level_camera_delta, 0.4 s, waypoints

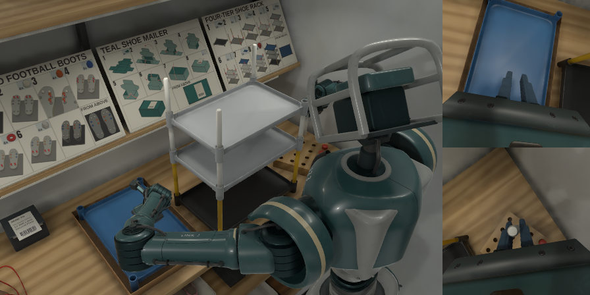R 361 943 1488, -16 87 47, 94 -1 34, 15. L -255 987 938, -34 84 42, 77 -1 63, 18. Base. Camera 1127, 0 60 80, 100 1 0

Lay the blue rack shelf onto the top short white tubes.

R498347500500500500485 L576530595500500500500 B500500500
